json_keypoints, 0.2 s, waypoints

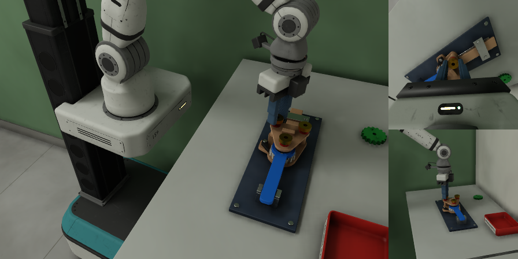R 500 -17 86, 0 0 -100, 40 91 0, 25. Base. Camera 629 -633 562, -37 66 -65, 88 48 -1
{"arm": {"points": [500.0, -17.2, 206.3, 491.0, -38.0, 86.3, 509.2, 3.1, 86.2]}, "base": [0.0, 0.0, 0.000]}

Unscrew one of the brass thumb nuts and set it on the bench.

{"arm": {"points": [499.6, -16.4, 206.7, 497.4, -26.3, 86.8, 502.0, -6.8, 86.7]}, "base": [0.0, 0.0, 0.001]}
